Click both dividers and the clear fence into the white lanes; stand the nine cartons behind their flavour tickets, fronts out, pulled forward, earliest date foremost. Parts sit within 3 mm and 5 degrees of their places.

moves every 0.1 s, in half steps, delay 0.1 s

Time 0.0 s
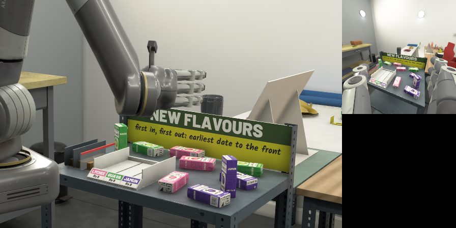C511 R497549592517507598598505482153t500408676i530590678m500590678r470590678e429464537

hold
B505500500
B517500500
B533500500
B545500500
B550500500
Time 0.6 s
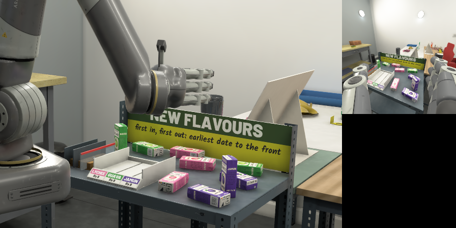C511 R507549600518507598598505482153t500408676i530590678m500590678r470590678e439464546

B548500500
B541500500
B528500500
hold
hold
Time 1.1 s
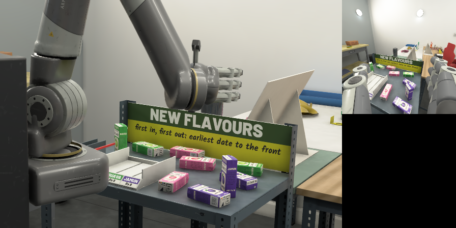C511 R522549612517507598598505482153t500408676i530590678m500590678r470590678e453464557

hold
hold
hold
hold
hold
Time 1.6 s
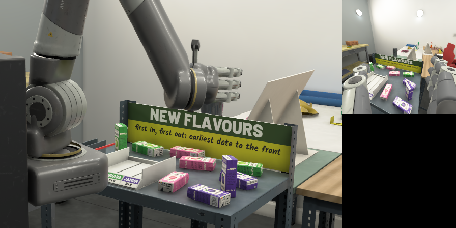C511 R521549611517507598598505482153t500408676i530590678m500590678r470590678e453464557

hold
hold
hold
R496502506497496499500t500504500i500496500m500496500r500496500
R490506514495492497500t500512500i500488500m500488500r500488500
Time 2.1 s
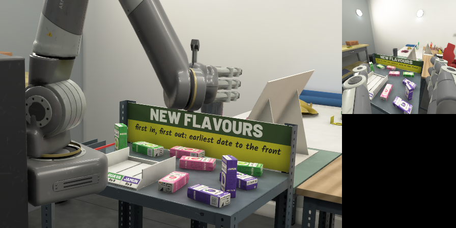C511 R520549612515508598599504484153t500410676i530588678m500588678r470588678e453464557

R485510524491486497500
R480512530488480496500t500510499i500490499m500490499r500490499
R475514532488478496500t500508499i500490499m500490499r500490499
R473516532485476494500t500507500i500489500m500489500r500489500
R473516532485476492500t500506500i500488500m500488500r500488500
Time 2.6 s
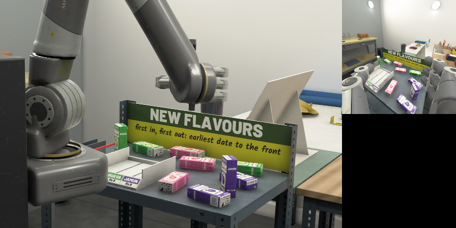C511 R514553619499518598600499501125t500424676i530571678m500571678r470571678e453464559

R470516531485476492500t500507500i500487500m500487500r500487500
R471516528485474492500t500507500i500488500m500488500r500488500
R471518528484474490500t500508499i500488500m500488500r500488500
R471518526484474490500t500509499i500488500m500488500r500488500
R470518525486472490500t500509499i500488500m500488500r500488500
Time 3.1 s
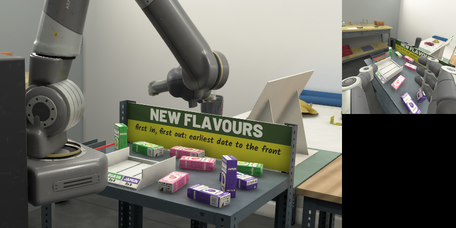C511 R505558628477533592596493526097t500434676i530553678m500553678r470553678e453464561

R472520524485470488500t500510500i500488500m500488500r500488500
R472520524485470486500t500511500i500488500m500488500r500488500
R472520524484470484500t500511500i500488500m500488500r500488500
R471520522484470484500t500511500i500488500m500488500r500488500
R473520521486470484500t500512500i500488500m500488500r500488500
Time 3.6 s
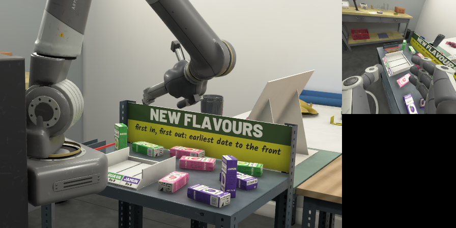C511 R497564634458550576583487554066t500447676i530536678m500536678r470536678e455464563

R477522520486468484500t500512500i500488500m500488500r500488500
R477524520486466482500t500512500i500488500m500488500r500488500
R480524521487464479500t500512500i500488500m500488500r500488500
R481524525488464477500t500512500i500495500m500495500r500495500
R483526527489462474500t500512500i500495500m500495500r500495500
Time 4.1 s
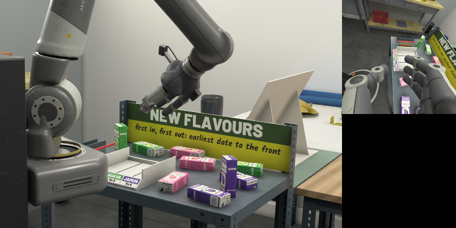C511 R491572639447567552557482580033t500463676i530520678m500520678r470520678e458465567

R484528528489460474500t500512500i500497500m500497500r500497500
R485528532491460473500t500512500
R489530537492458471500t500508500i500499500m500499500r500499500
R489532544494456468500t500505498i500496499m500496499r500496499
R488532554497452465500t500503500i500499500m500499500r500499500
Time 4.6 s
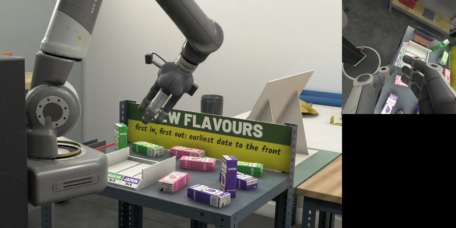C511 R487580649452584525515480597017t500477676i530517678m500517678r470517678e463466574

R487534563498450463500t500504499i500498499m500498499r500498499
R484536573500448462500t500509497i500496498m500496498r500496498
R479538583504446461500t500499500i500501500m500501500r500501500
R473540595508444460500t500504499i500498500m500498500r500498500
R462540603510442461500t500498502i500503501m500503501r500503501
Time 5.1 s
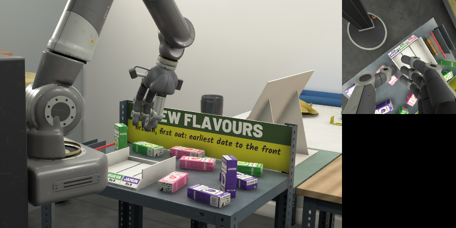C511 R483591670477597507458483589010t500482674i530514677m500514677r470514677e468471587

R452540604513446464500t500501500i500500501m500500501r500500501
R447536602515450468500t500505498i500498499m500498499r500498499
R448530585514458472500t500499501i500502501m500502501r500502501
R453522568512468479500
R466516545510478486500t500497502
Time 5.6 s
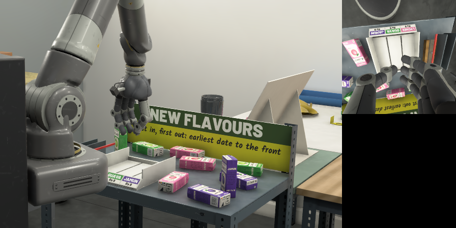C511 R470600696500599513421492561010t500483675i530515678m500515678r470515678e466477604

R478510528508486491500i500501500m500501500r500501500
R486506515505492496500
R492504509503494497500
hold
hold
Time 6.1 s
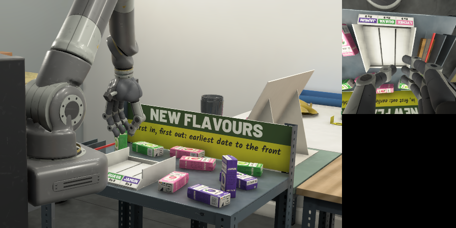C511 R466602701504598517416494553012t500481676i530516678m500516678r470516678e464478607

hold
hold
R487502506498500501500
R472504518496500501500
R454506532494500502500
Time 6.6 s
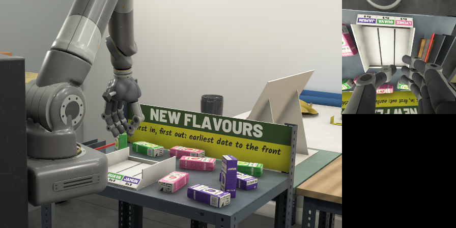C511 R462603703503599515416495554012t500481676i530516678m500516678r470516678e464479609

R436508542493500504500
R423510548493500504500
R416512553492500503500
R413512556491500503500
R415512555491500505500
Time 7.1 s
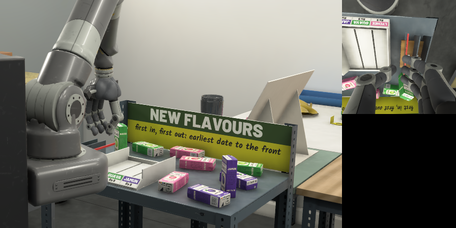C511 R442605716500600508416496554012t500481676i530516678m500516678r470516678e458489625

R424514550493498504500
R432518543495498504500
R449522531497500503500
R467524521498500501500
R484522509498500501500
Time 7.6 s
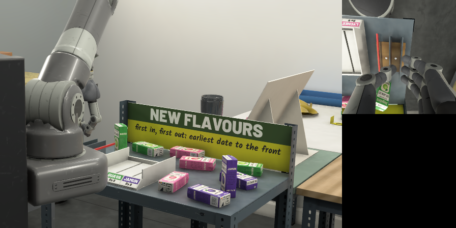C511 R426611726498600502416497554012t500481676i530516678m500516678r470516678e451501638

R494518502
R500512500
R502506499
hold
hold
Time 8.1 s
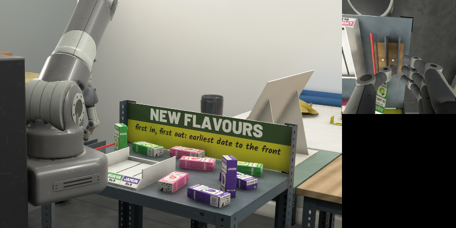C511 R426614727497600501416497554012t500481676i530516678m500516678r470516678e451503640

hold
R500506500
R498514501
R498522501
R499524503
R499520503
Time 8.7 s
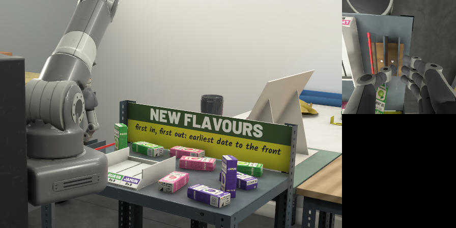C511 R425618727497600501416497554012t500481676i530516678m500516678r470516678e451505641

R498514501
R500510500
R500506500
hold
hold
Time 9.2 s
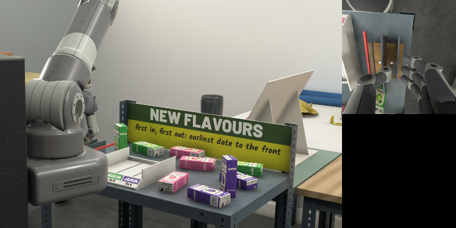C511 R425621727497600501416497554012t500481676i530516678m500516678r470516678e451506642

hold
R502500499t500504500i500495500m500495500r500495500
R503500497
R503500497t500505500i500495500m500495500r500495500
Rt500505500i500495500m500495500r500495500
R502500499t500505500i500495500m500495500r500495500
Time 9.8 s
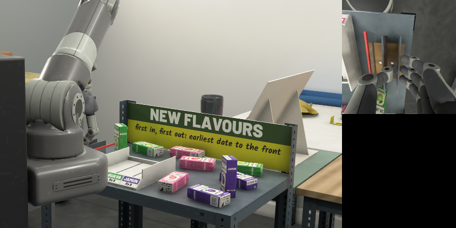C511 R425621727497600502416497554002t500486676i530511678m500511678r470511678e451506642

Rt500503499i500498499m500498499r500498499
R502496499t500511494i500495497m500495497r500495497
R500490500t500519490i500491495m500491495r500491495
R500478500t500521489i500489495m500489495r500489495
R499466498
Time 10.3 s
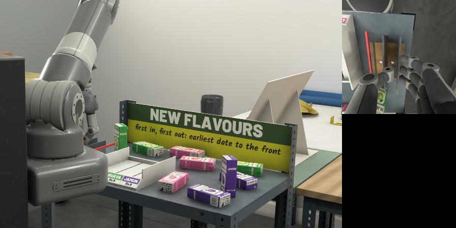C511 R426618727497600502416497554000t500488675i530510677m500510677r470510677e451505641

R501444497
R505426496
R522420484501500502500
R544428469
R571456453501500502500e544456448
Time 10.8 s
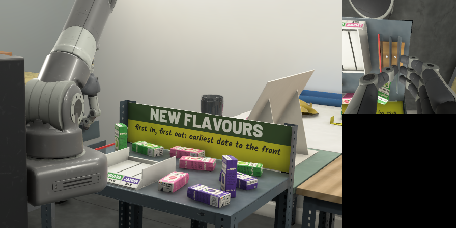C511 R432599722496600503416495553000t500488675i530510677m500510677r470510677e453494632

R584486443
R590500441501500502500
R588502441501498504500
R589502439
R589502439501500502500
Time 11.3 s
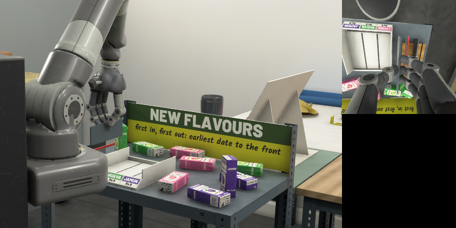C511 R455599707494600504415493553000t500488675i530510677m500510677r470510677e466485617

R588500441501500504500
R586500442
R578504449
R563508456499500503500
R544514469
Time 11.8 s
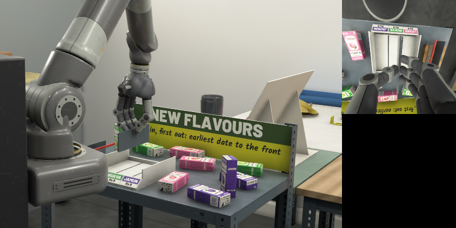C511 R476600692491600505415490552000t500488675i530510677m500510677r470510677e473480605

R530518482500500500500
R514518491
R505516496
R502512499
R500506500
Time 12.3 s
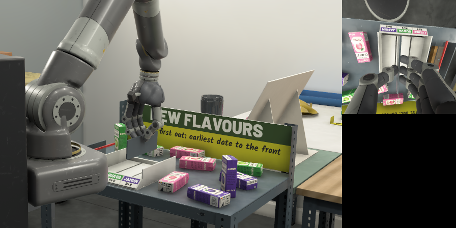C511 R480605690491599505415490552000t500488675i530510677m500510677r470510677e476481604

hold
hold
R500500500
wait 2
R502504499
R501508497
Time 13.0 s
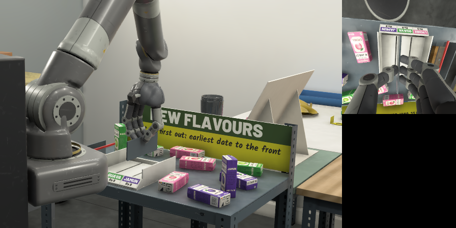C511 R481605690492600505415490552000t500488675i530510677m500510677r470510677e476482605

R503514497500502500500
R504520499
R502524499
R500524500
R499526498
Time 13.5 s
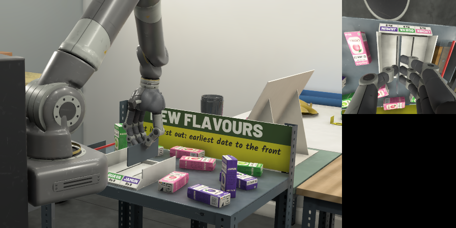C511 R481611690491600505416490553000t500488675i530510677m500510677r470510677e478484607

R499526498
R500526500
R500524500
R500522500
R500518500501500497500
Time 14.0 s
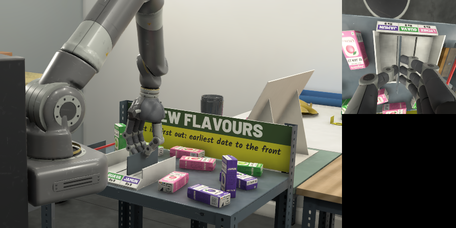C511 R481618690492600505416490553000t500488675i530510677m500510677r470510677e479487610

R499512498
R499508498500500500500
R502504499
R503502501
hold
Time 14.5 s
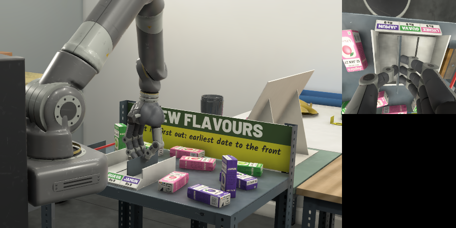C511 R481620689492600505416490553000t500488675i530510677m500510677r470510677e480487611

hold
R499500498
hold
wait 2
R500504500
R500508500
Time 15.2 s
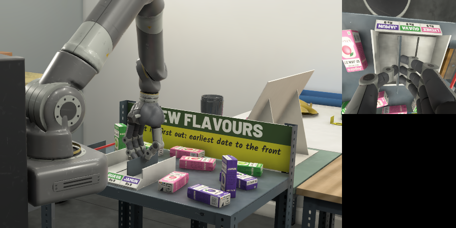C511 R481620689492600505416490553000t500488675i530510677m500510677r470510677e480488611

R500510500
R500510500
R500514500
R500516500
R500520500
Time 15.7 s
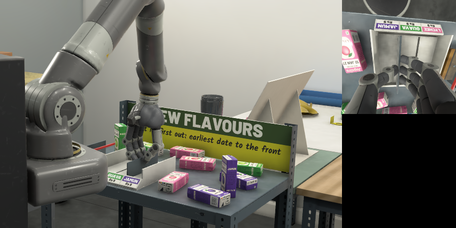C511 R481622689492600506416490553000t500488674i530509677m500510677r470510677e480488611

R500524500
R500524500
hold
hold
R500514500
R500504500
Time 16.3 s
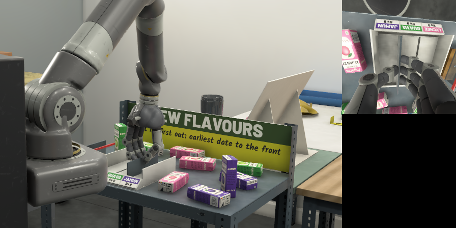C511 R481622689492600506416490553000t500489674i530510677m500510677r470510677e480488611

R500498500
R500494500
hold
hold
R499498498
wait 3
R500500500t500516492i500490496m500490496r500490496
Rt500507497i500496498m500496498r500496498
Rt500499500i500501500m500501500r500501500
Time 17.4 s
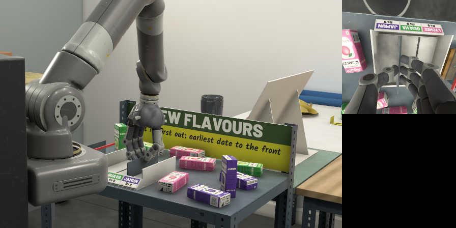C511 R481622689492600505416490553000t500488674i530511678m500511678r470511678e480488611

Rt500498500i500502500m500502500r500502500
Rt500497500i500503500m500503500r500503500
Rt500497500i500503500m500503500r500503500
hold
Ri500502500m500502500r500502500
Rt500499501i500502500m500502500r500502500
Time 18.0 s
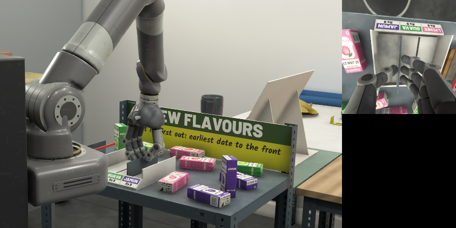C511 R481622689492600505416490553008t500484675i530515678m500515678r470515678e480488611

Rt500498501
R500498500t500498501
R500488500i500501500
R500476500t500498500
R495456504
R486438509t500499500
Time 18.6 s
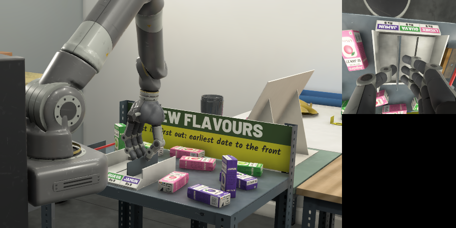C511 R480614690492600506416490553011t500482675i530516678m500516678r470516678e479486609

R462444525499500498500
R436466542497500499500
R421484554497500499500
R418496557497500497500
R417500555
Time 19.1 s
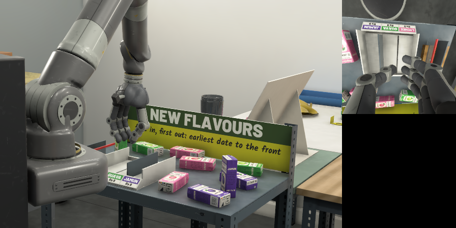C511 R464607701494600504416493553012t500481675i530516678m500516678r470516678e470485615

R415502555499500498500
R415502555499500498500
R419502554499500498500
R426506550499500498500
R433510545499500498500
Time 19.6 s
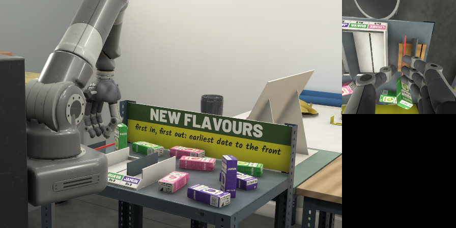C511 R442608716496600502416496554012t500481675i530516678m500516678r470516678e460493629

R448516534
R467520521
R485520511502500499500
R495516504
R498512501
